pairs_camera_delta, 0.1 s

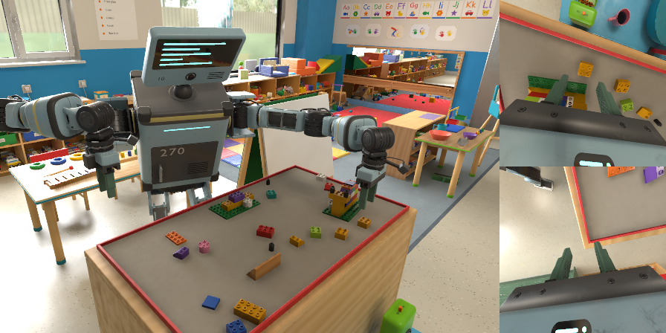R -398 65 947, -2 93 38, 70 28 -66, 42. L 371 111 1075, -2 92 39, -66 28 -70, 54. Base. Camera 598, 2 -92 -38

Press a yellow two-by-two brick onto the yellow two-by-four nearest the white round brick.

R: position x=+0 y=-1 z=+0 | L: position x=+4 y=+26 z=+7 rotation rx=-0.3 ry=+0.2 rz=-0.4 | base forward=+0 left=+0 turn_left=+0.0
